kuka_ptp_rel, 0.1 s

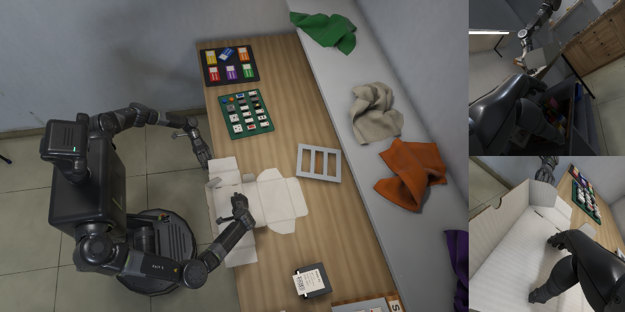R joints 57 19 -77 60 97 -53 -64, 497 -19 815, 1 3 -100, 1 100 3, 96, tips 15 -13 122, 21 106 124, 4 106 125, -13 107 122, -28 103 103. L joints 19 43 -43 49 144 -73 -125, 374 280 747, 15 -59 -79, -20 77 -61, 95, tips 15 9 124, 21 -101 126, 4 -102 125, -12 -102 122, -28 -101 104. Torso joints 376. Base. Camera 363 -472 2234, 11 46 -88, 98 -17 3

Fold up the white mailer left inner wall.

R: PTP_REL {A1 -0.02, A2 -0.02, A3 0.01, A4 -0.04, A5 0.01, A6 0.01, A7 -0.05}
R: GRIP(89.2)
L: PTP_REL {A1 -1.30, A2 0.59, A3 1.54, A4 3.80, A5 -1.68, A6 2.03, A7 1.82}
L: GRIP(79.2)
L: SET_thumb({thumb_x 0.0, thumb_y -9.3, thumb_z 1.1})
L: SET_index({index_x -0.1, index_y 4.6, index_z 1.1})
L: SET_middle({middle_x 0.0, middle_y 3.1, middle_z 0.0})
L: SET_ring({ring_x 0.0, ring_y 1.0, ring_z 0.0})
L: SET_little({little_x 0.1, little_y 1.5, little_z 0.3})
